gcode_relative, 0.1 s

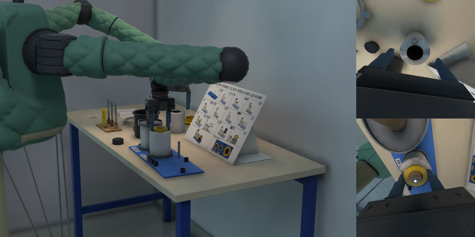R 573 -125 128, 0 0 -100, 95 -32 0, 56. L 871 139 128, 0 0 -100, 44 -90 0, 108. Base. Camera -720 -1828 697, 61 75 -24, 78 -63 0

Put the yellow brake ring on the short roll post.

T1 G91 G1 X-0.3 Y0.3 Z-0.2 A0.1 B0.1 C0.0 S46.6
